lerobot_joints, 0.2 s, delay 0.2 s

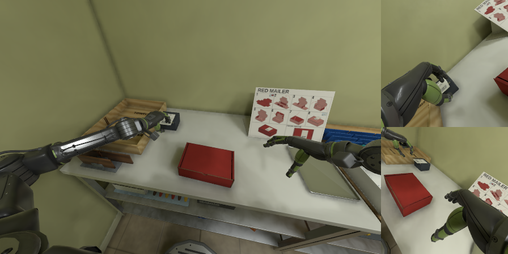R joints 88 83 -89 122 94 -40 14, 431 -246 191, 3 31 -95, 88 44 17, 96, tips 15 -12 123, 21 105 124, 4 106 125, -12 107 122, -28 103 103. L joints 56 64 -66 111 27 -35 53, 574 237 149, 47 -14 -87, -83 26 -49, 38, tips 15 -21 125, 23 -75 126, 6 -73 125, -10 -40 66, -21 -39 60. Torso joints 453. Base. Camera 105 15 580, 74 14 -66, 18 -98 0
{"right_j1.pos": 88.1, "right_j2.pos": 83.3, "right_j3.pos": -89.1, "right_j4.pos": 121.9, "right_j5.pos": 94.1, "right_j6.pos": -40.3, "right_j7.pos": 14.1, "right_grip.pos": 100, "right_thumb_x.pos": 14.8, "right_thumb_y.pos": -12.4, "right_thumb_z.pos": 122.9, "right_index_x.pos": 21.3, "right_index_y.pos": 105.5, "right_index_z.pos": 124.1, "right_middle_x.pos": 3.9, "right_middle_y.pos": 105.9, "right_middle_z.pos": 125.4, "right_ring_x.pos": -12.2, "right_ring_y.pos": 106.8, "right_ring_z.pos": 121.9, "right_little_x.pos": -27.5, "right_little_y.pos": 102.7, "right_little_z.pos": 103.1, "left_j1.pos": 56.4, "left_j2.pos": 63.8, "left_j3.pos": -66.0, "left_j4.pos": 110.8, "left_j5.pos": 27.2, "left_j6.pos": -34.5, "left_j7.pos": 53.2, "left_grip.pos": 40, "left_thumb_x.pos": 14.8, "left_thumb_y.pos": -20.6, "left_thumb_z.pos": 124.6, "left_index_x.pos": 23.4, "left_index_y.pos": -74.9, "left_index_z.pos": 125.7, "left_middle_x.pos": 6.4, "left_middle_y.pos": -72.5, "left_middle_z.pos": 125.2, "left_ring_x.pos": -9.6, "left_ring_y.pos": -40.0, "left_ring_z.pos": 66.3, "left_little_x.pos": -21.2, "left_little_y.pos": -38.8, "left_little_z.pos": 59.9, "t1.pos": 452.7, "forward.pos": 0.0, "left.pos": 0.0, "turn_left.pos": 0.0}

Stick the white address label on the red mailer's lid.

{"right_j1.pos": 88.0, "right_j2.pos": 83.3, "right_j3.pos": -89.1, "right_j4.pos": 121.9, "right_j5.pos": 94.1, "right_j6.pos": -40.3, "right_j7.pos": 14.1, "right_grip.pos": 100, "right_thumb_x.pos": 14.8, "right_thumb_y.pos": -12.7, "right_thumb_z.pos": 123.1, "right_index_x.pos": 21.3, "right_index_y.pos": 105.8, "right_index_z.pos": 124.8, "right_middle_x.pos": 3.9, "right_middle_y.pos": 106.1, "right_middle_z.pos": 125.3, "right_ring_x.pos": -12.1, "right_ring_y.pos": 107.0, "right_ring_z.pos": 121.8, "right_little_x.pos": -27.9, "right_little_y.pos": 104.2, "right_little_z.pos": 102.0, "left_j1.pos": 44.8, "left_j2.pos": 59.7, "left_j3.pos": -56.3, "left_j4.pos": 108.6, "left_j5.pos": 4.1, "left_j6.pos": -42.4, "left_j7.pos": 72.1, "left_grip.pos": 35, "left_thumb_x.pos": 14.8, "left_thumb_y.pos": -22.8, "left_thumb_z.pos": 124.2, "left_index_x.pos": 23.3, "left_index_y.pos": -70.9, "left_index_z.pos": 125.8, "left_middle_x.pos": 6.4, "left_middle_y.pos": -70.8, "left_middle_z.pos": 124.8, "left_ring_x.pos": -10.6, "left_ring_y.pos": -40.0, "left_ring_z.pos": 66.3, "left_little_x.pos": -21.2, "left_little_y.pos": -38.8, "left_little_z.pos": 58.9, "t1.pos": 452.7, "forward.pos": 0.0, "left.pos": 0.0, "turn_left.pos": 0.0}
